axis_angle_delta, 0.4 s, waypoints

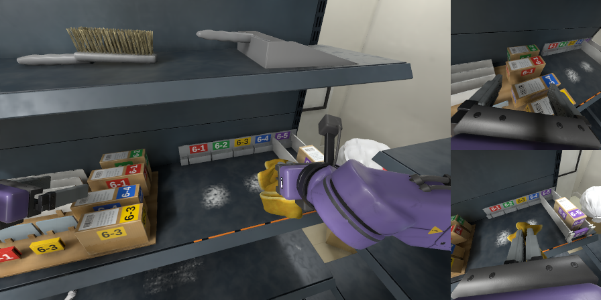R 471 -127 1122, 87 8 -49, 9 -100 0, 9. L 462 359 1077, 83 -22 -52, -26 -97 0, 94. Base. Head 0 34. Camera 139 1 1399, 82 0 -57, 0 -100 0

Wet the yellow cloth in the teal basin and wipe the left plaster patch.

right position: -0.1 -0.1 0.0; rotation: 0.08 -0.08 0.99 0.4; gripper: 0.5
left position: 0.1 -0.1 0.1; rotation: 0.94 0.23 0.24 0.1
base: 0.0 0.0 5.0
